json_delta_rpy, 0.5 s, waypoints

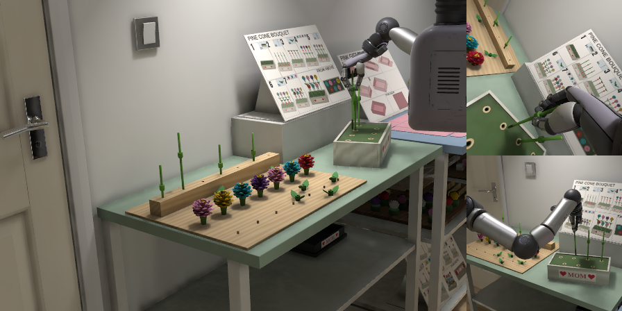R 353 -521 986, 2 0 -100, 100 2 2, 6, tips 12 29 105, 20 48 106, 5 48 105, -8 35 50. Base. Camera -15 1337 1311, 37 -89 -27, -93 -38 -5

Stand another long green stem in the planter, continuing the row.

{"arm": {"position": {"x": 0.8, "y": 2.7, "z": -34.5}, "rotation": {"roll": -0.2, "pitch": -1.6, "yaw": 0.0}, "grip": 0.00, "thumb": {"thumb_x": 0.6, "thumb_y": 7.1, "thumb_z": -2.0}, "index": {"index_x": -0.7, "index_y": -3.8, "index_z": -1.2}, "middle": {"middle_x": -0.2, "middle_y": -3.9, "middle_z": -2.0}, "ring": {"ring_x": 0.0, "ring_y": 0.0, "ring_z": -0.1}}, "base": {"forward": 0.0, "left": -0.1, "turn_left": 0.0}}
